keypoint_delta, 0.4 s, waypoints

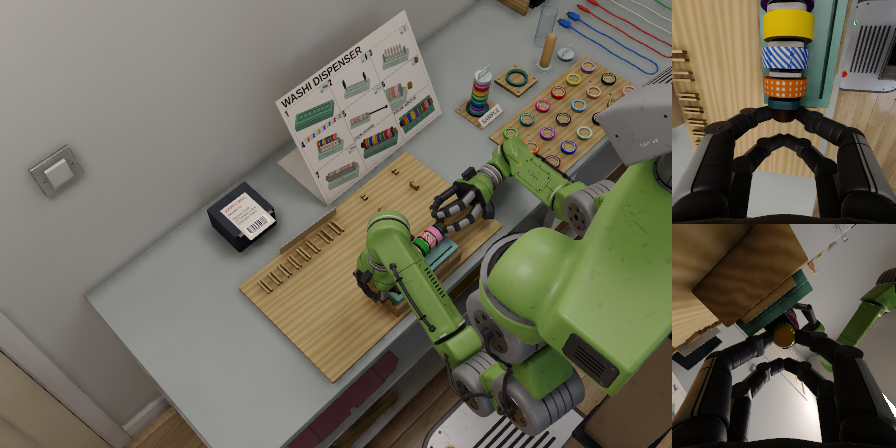R 171 1349 859, -73 0 -69, 56 -58 -59, 18, tips 18 -17 146, 18 17 146, -18 5 145, -18 -5 145. L 20 1358 701, -9 99 10, 68 14 -72, 19, tips 19 17 145, 18 -18 145, -18 -4 145, -18 5 145. Base. Camera 1462, -4 84 54, 100 5 0

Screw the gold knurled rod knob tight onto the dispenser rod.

R500500500498503502502497498t500499500i500501500m500501500r500499500 L500500500490498511509502489t500469483i499544471m500542465r500458465 B500500500
